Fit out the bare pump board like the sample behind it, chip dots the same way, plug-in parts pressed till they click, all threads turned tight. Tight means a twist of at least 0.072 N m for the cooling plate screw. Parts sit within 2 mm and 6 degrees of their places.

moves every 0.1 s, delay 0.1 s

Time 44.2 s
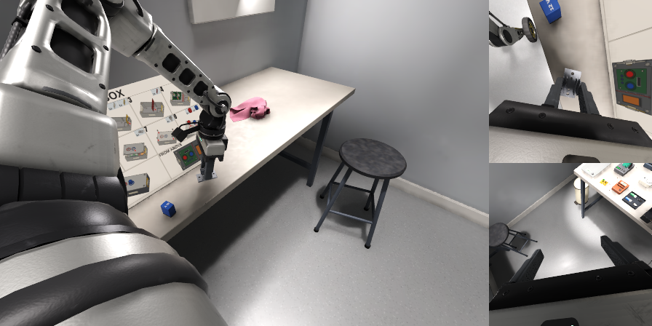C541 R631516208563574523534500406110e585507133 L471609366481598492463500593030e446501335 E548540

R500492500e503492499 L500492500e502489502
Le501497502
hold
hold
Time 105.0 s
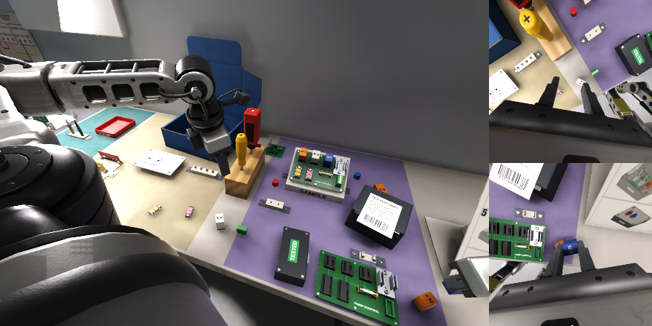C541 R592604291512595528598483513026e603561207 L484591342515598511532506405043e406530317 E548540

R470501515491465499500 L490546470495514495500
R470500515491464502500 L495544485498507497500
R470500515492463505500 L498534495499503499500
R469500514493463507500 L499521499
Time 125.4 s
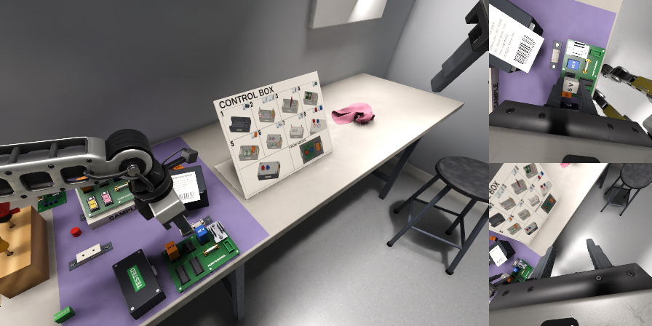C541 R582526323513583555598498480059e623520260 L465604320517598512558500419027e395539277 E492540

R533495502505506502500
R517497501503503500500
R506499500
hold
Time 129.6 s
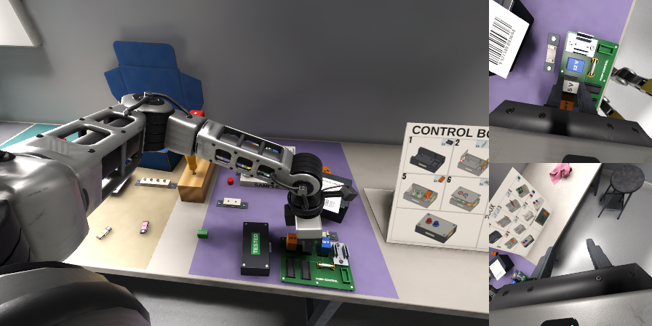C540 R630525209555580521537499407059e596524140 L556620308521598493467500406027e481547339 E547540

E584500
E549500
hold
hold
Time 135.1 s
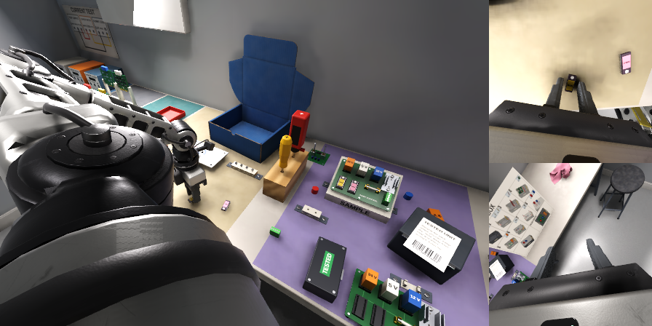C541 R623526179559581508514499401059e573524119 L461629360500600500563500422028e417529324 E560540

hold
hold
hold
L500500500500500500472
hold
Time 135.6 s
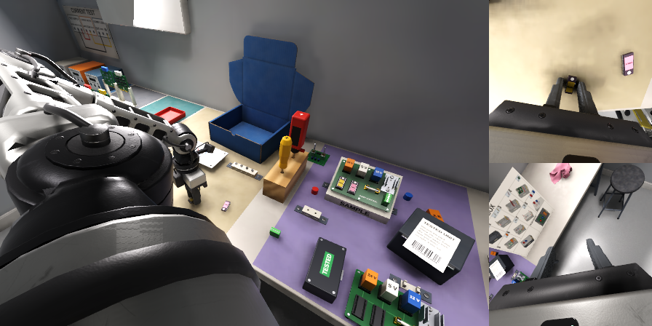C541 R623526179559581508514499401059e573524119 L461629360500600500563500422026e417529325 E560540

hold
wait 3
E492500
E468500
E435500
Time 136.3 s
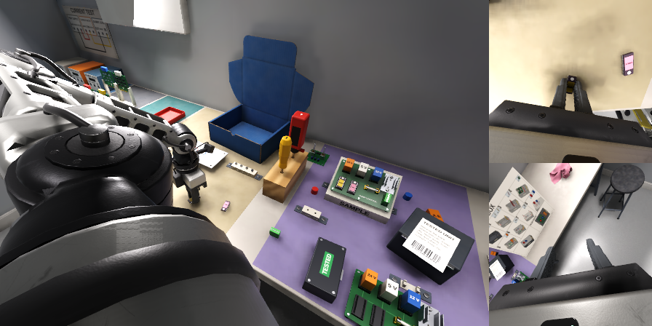C541 R624526181559581509516499401059e575524121 L458629359500600500564500423015e416529323 E559540

E406500
E393500
E399500
E426500
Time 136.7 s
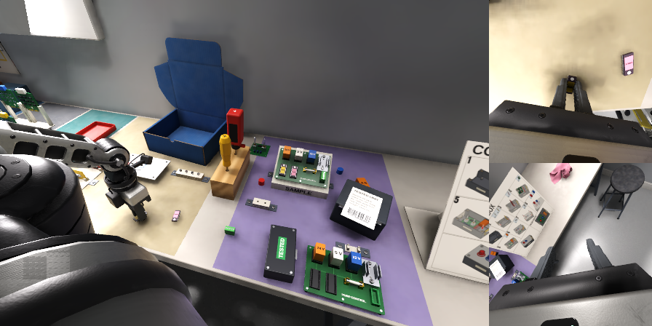C541 R631526231551581530552499415059e609524157 L412629334500600500588500453015e385529285 E537540

hold
hold
hold
hold
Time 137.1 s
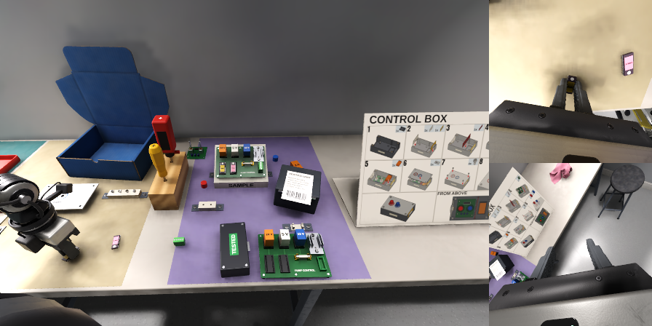C541 R628526257544581540568499426059e620524179 L392629315500600500596500471015e376529262 E526540

hold
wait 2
L500495500
L500487500
L501474500
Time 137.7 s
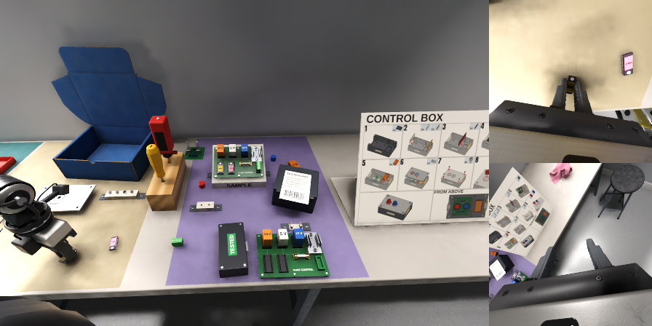C541 R628526257544581540568499426059e620524180 L392627315500600500596500471015e376528260 E526540

L505463501
L516459505501499501500
L529462510503497502500e500501495
L541475515506496503500
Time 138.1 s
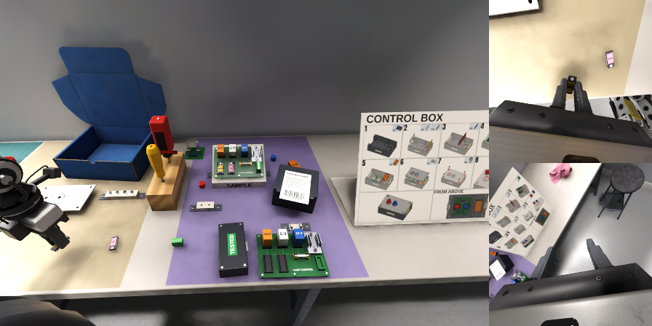C541 R628526257544581540568499426059e620524180 L399610317498600503596502473015e376526254 E526540

L550488517508496504500
L555497516510496503500
L556500514510496501500
L556500510509496498500
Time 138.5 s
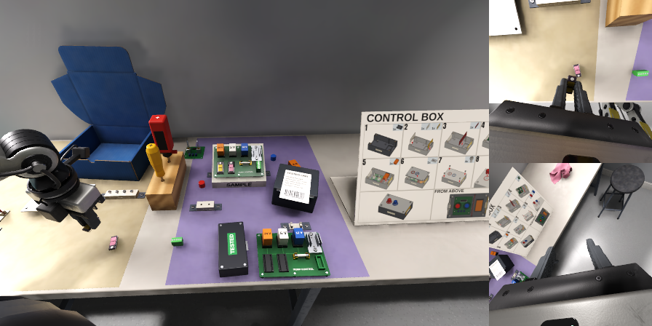C541 R628525257544581540568499426059e620524180 L418607323493599514597509479015e377528267 E526540

L556499508509496497500
L555500506507496496500
L556500503505496494500
L556500500502496493500
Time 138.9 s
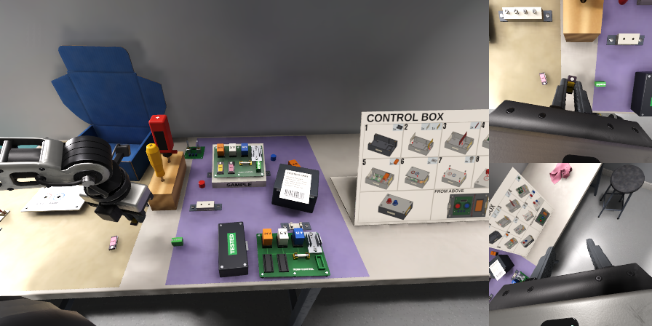C541 R628525257544581540568499426059e621524180 L446606326498597526599506486015e383532285 E526540

L556500497500497493500
L555500494497497494500e532508544
L555500492495496494500
L555500490493496496500
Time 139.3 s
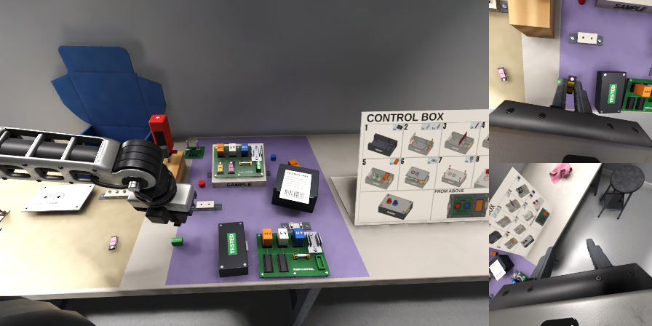C541 R628525257544581540568499426059e621524180 L470606324506597523600496491015e397536305 E526540

L555501486491496497500
L554500483490496499500
L553500481490496501500
L552500480491496503500e562505525
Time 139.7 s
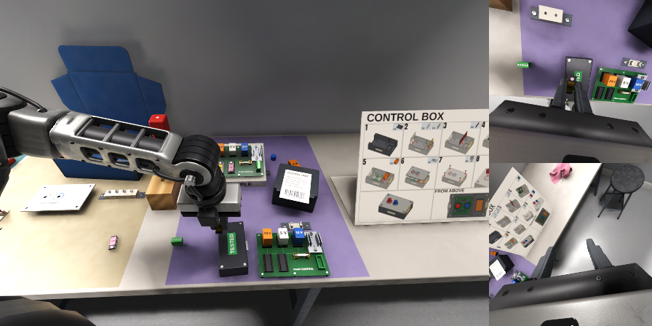C541 R628525257544581540568499426059e621524180 L494606317506599509600494498015e420540320 E526540

L549501479492497504500
L540502482494497504500
L528504486497498502500
L514508493
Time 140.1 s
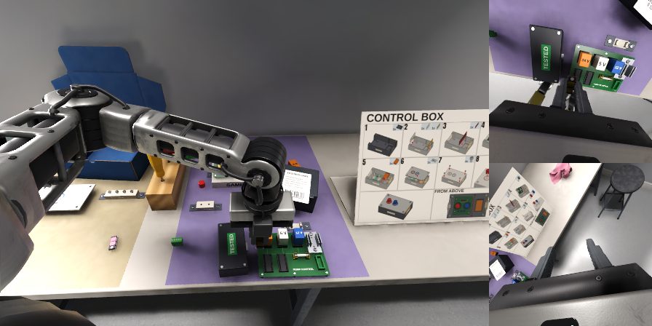C541 R628525257544581540568499426059e620524180 L510607310500600501600500503015e441543325 E526540

L505510497
L501507500
hold
hold
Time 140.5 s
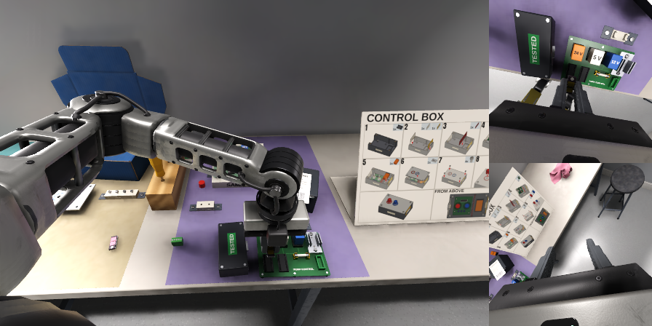C541 R628525257544581540568499426059e620524180 L512610309500600501600500503015e443545325 E526540

hold
L500507500
L500516500499500500500
L500524500
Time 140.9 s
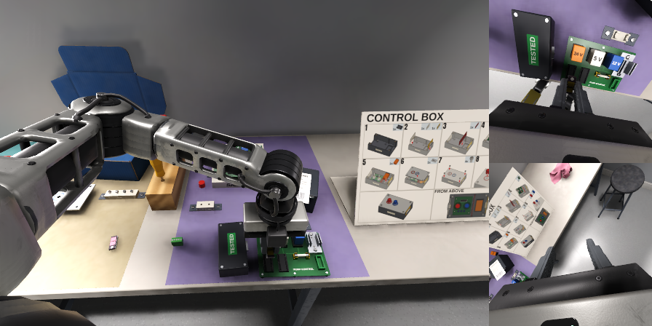C541 R628525257544581540568499426059e620524180 L513615309500600500600500503015e443546325 E526540

L500527500
L500524500
L500517500
L500511500
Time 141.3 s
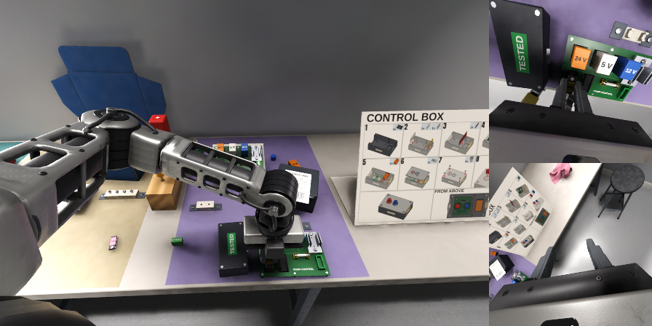C541 R628525257544581540568499426059e621524180 L513624309500600500600500503015e444551324 E526540

L500508500
hold
L500501500
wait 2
L499505500
L498510499
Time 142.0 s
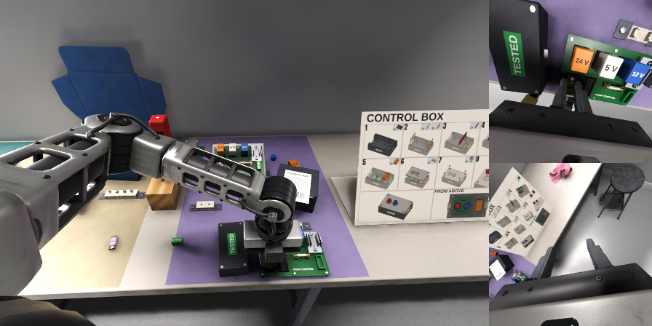C541 R628525257544581540568499426059e621524180 L513626309500600500600500503015e444552323 E526540

L497514499
L497518499
L496518498
hold
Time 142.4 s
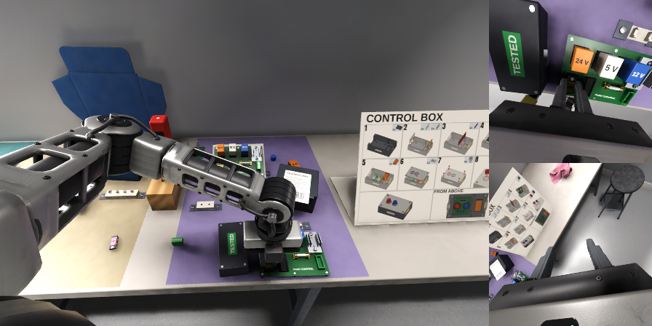C540 R628526257544580540568500426059e621524181 L513626310501600500600499503015e444553324 E526540

hold
hold
L498510499
L499503500e503498501
L500501500
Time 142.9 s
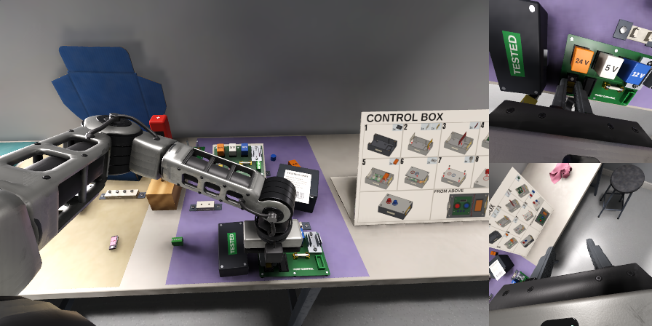C541 R628525257544581540568499426059e620524180 L513625309500600500600500503015e444552324 E526540

L500501500500500501510
hold
hold
hold
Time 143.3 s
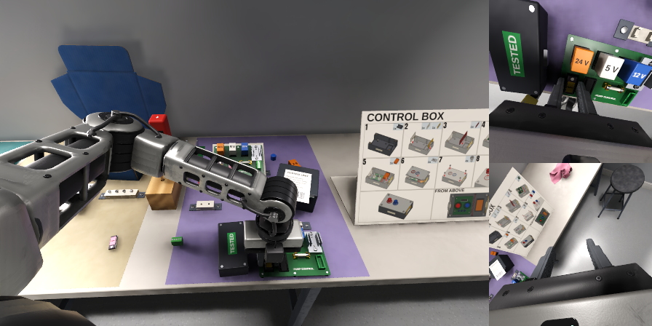C541 R628525257544581540568499426059e621524180 L513626309500600500600500503025e445552324 E526540

L500499500
L500493500
L500488500
L500491500
hold
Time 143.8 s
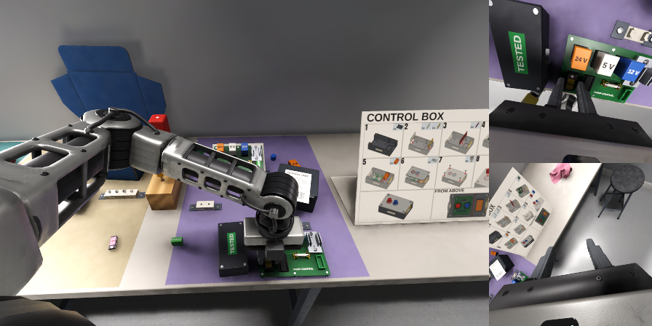C541 R628525257544581540568499426059e621524180 L513622309500600500600500503025e444550324 E526540

hold
L500500500500500500475
hold
hold
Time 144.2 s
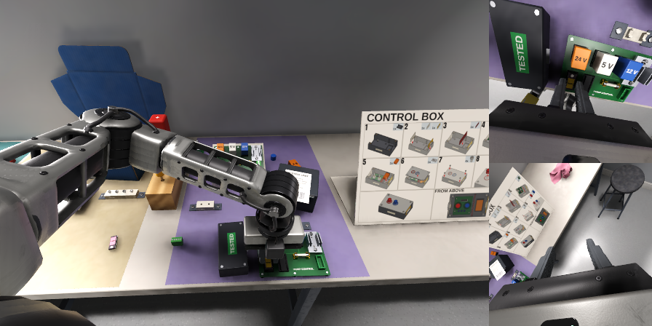C541 R628525257544581540568499426059e621524180 L513622309500600500600500503000e444550324 E526540

hold
hold
L500502500
L500505500
L500506500
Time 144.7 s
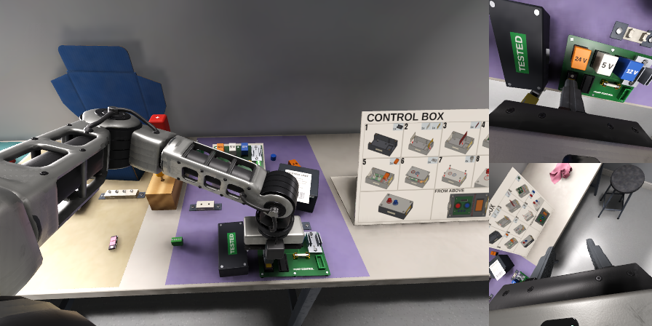C541 R628525257544581540568499426059e621524180 L512623309500600500600500503000e444551324 E526540

L500506500
L499508499
L498511499
L497517498
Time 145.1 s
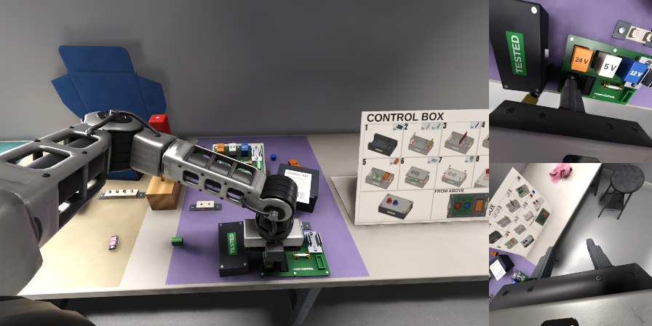C541 R628525257544580540568499426059e621524180 L513625310500600501600500503000e444551324 E526540

L496521498
L496522498
R501501503
hold
hold
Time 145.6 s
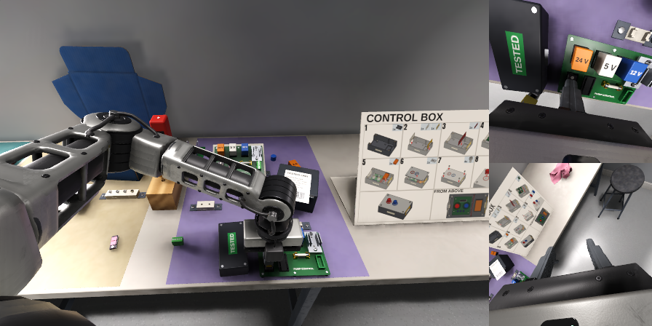C540 R628525258544580540568500426059e621524181 L513625310501600501600499503000e444552324 E526540

E502500
E519500
E549500
E580500
E600500
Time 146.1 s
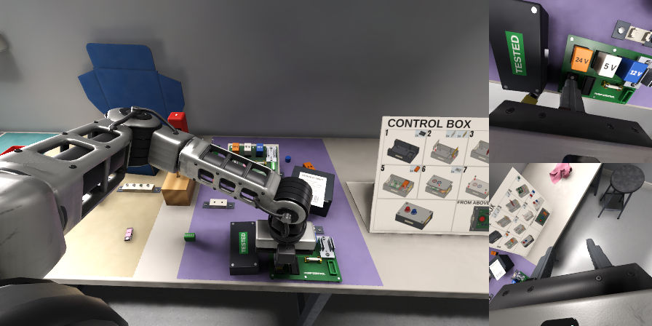C540 R631525236550580532555500416059e612524162 L526625307501600501599499486000e461552332 E535540

E599500
L495522499 E577500
hold
hold
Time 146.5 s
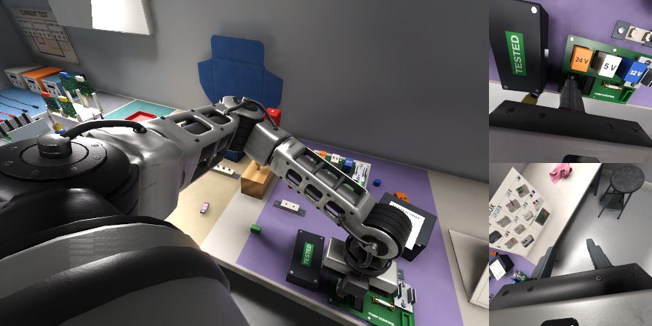C540 R626525188558580512521500402059e581524125 L554625291501600500587499451000e502552339 E556540

hold
hold
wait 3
L497512500
L499502500
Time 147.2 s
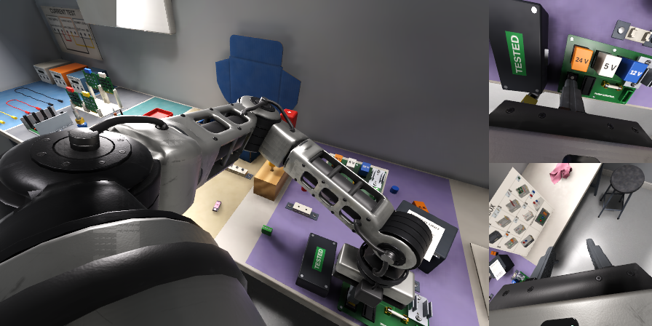C540 R625525186558580511520500402059e579524124 L554624291501600500587499450000e503552339 E557540

L500495500
L500487500
L500475500
L499469502
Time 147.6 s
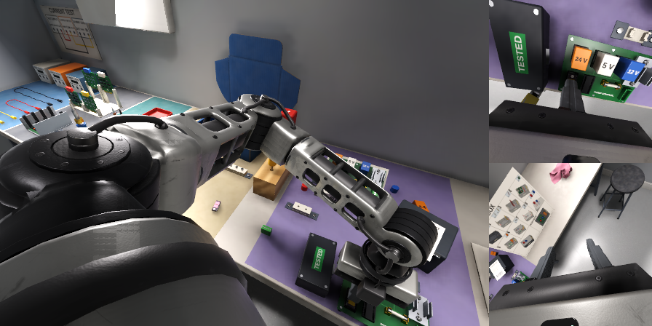C541 R625525186558581511520499402059e579524124 L554618290500600500587500450000e503549339 E557540

L496475511500499498500
L491486522501498497500e478487512
L484495535502497494500e462488516
L478499544504497491500
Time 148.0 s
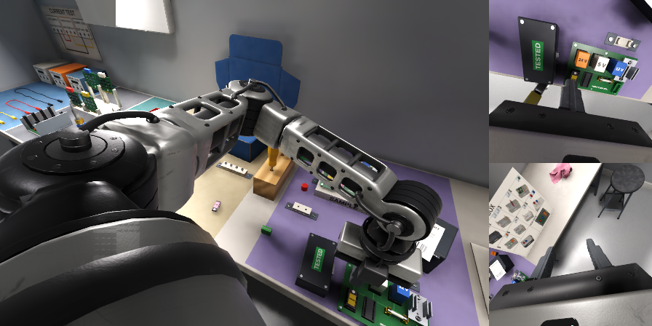C541 R625525186558581511520499402059e579524124 L551611297504600501588498452000e493543344 E557540

L474500548506497490500
L471500548508496491500
L468501545508496493500
L465501542507496495528
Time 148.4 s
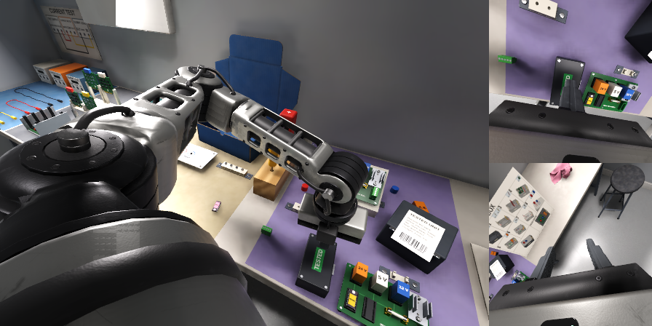C541 R625525186558581511520499402059e579524124 L539611317517598511589489457000e467540348 E557540

L463500540506496499500
L460500537505496502500
L457501534502496504500
L454501531500496505500
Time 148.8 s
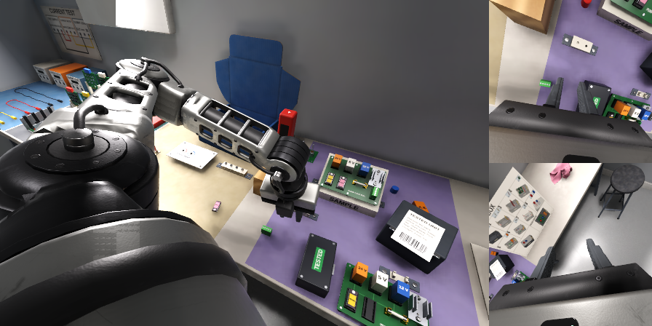C541 R625525186558581511520499402059e579524124 L522611334517596520592492461028e445536344 E557540

L453501528497495507500
L451501524494495508500
L448501521491496507500
L447501518490497506500e466491477
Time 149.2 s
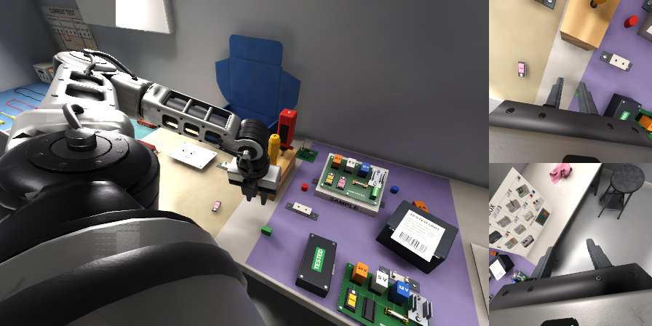C541 R625525186558581511520499402059e579524124 L501611346506599515595499467028e428531335 E557540

L450500514490497505500e471493478
L456500511491497503500e477496480
L470500507495498501500
L484501503498499501500
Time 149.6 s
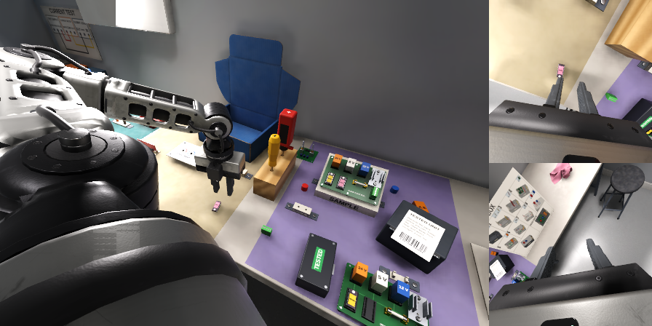C541 R625525186558581511520499402059e579524124 L481611352501600501596500472028e418529326 E557540

L494501501
hold
hold
L500506500
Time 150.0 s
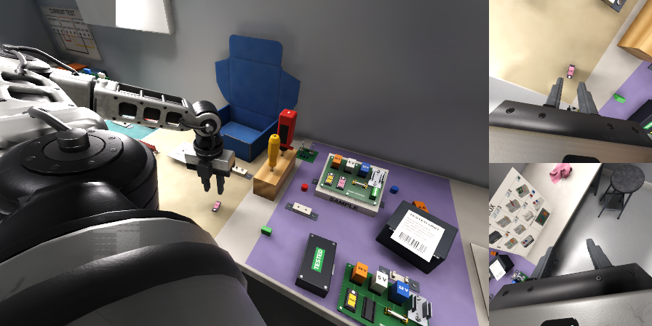C541 R625525186558581511520499402059e579524124 L478612352500600500596500472028e417529326 E557540

L501514500
L501523500
L500528500
L500526500
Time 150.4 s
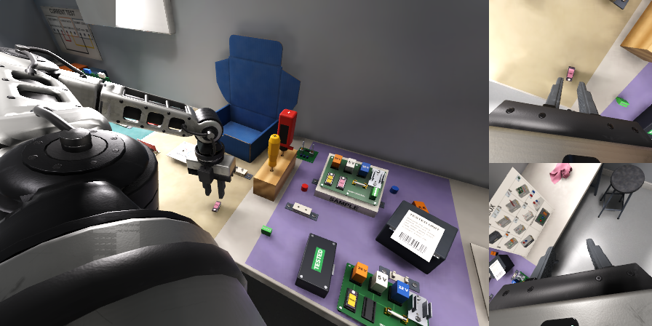C541 R625526186558581511520499402059e579524124 L478619352500600500596500472028e420529329 E557540

L500522500
L500517499
L500512500
L500506500
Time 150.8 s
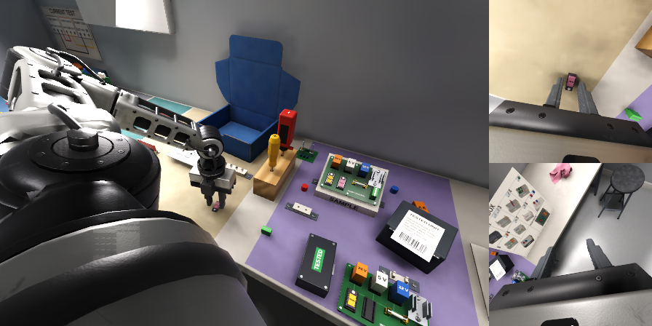C541 R625525186558581511520499402059e579524124 L478628352500600500596500472028e424531332 E557540

L500502500
hold
hold
L500500500500500500472
hold
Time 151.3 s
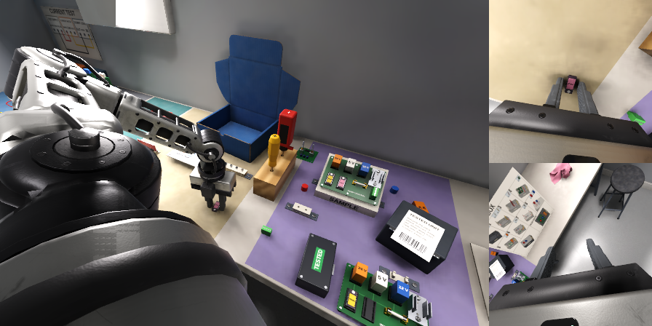C541 R625526186558581511520499402059e579524124 L478629352500600500596500472028e424531332 E557540

hold
hold
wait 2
L500494500
L500486500
